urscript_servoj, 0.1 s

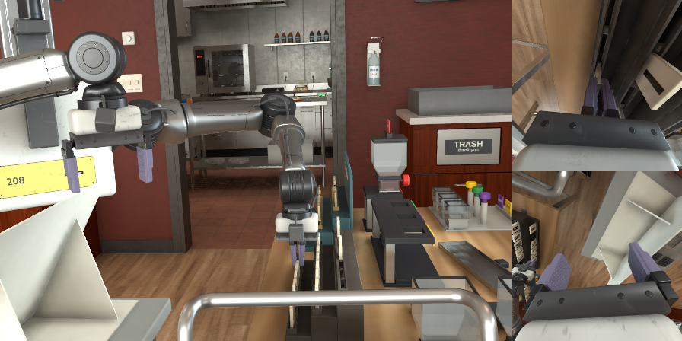R joints 103 6 -84 72 -80 101 -112, 552 45 357, 0 0 -100, 0 -100 0, 94. L joints 36 92 -62 117 79 -67 -7, 339 496 67, 0 0 -100, 57 82 0, 5. Torso joints 281. Base. Camera 1329 -110 508, -87 45 -19, 46 88 -5
servoj([1.7947, 0.0969, -1.4668, 1.2614, -1.3935, 1.7558, -1.9490]) # right
rq_move(0) # right
servoj([0.6310, 1.5986, -1.0760, 2.0422, 1.3814, -1.1624, -0.1184]) # left
rq_move(242) # left
set_torso([0.281])
set_base([0.000, 0.000, 0.0000])

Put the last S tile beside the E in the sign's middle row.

servoj([0.6388, 1.6089, -1.0659, 2.0514, 1.3944, -1.1760, -0.1208]) # left
rq_move(255) # left
set_base([0.000, 0.000, 0.0001])
